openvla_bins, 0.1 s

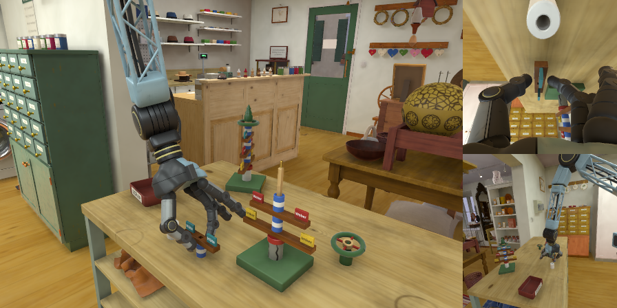R -70 179 684, 36 93 -3, 70 -25 67, 29, tips 0 -28 175, 30 113 166, 0 25 178, -30 114 166. Camera 431, 1 -95 -31

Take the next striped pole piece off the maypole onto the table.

130 121 126 128 128 128 52 128 128 128 128 128 128 128 128 128 128 130 126
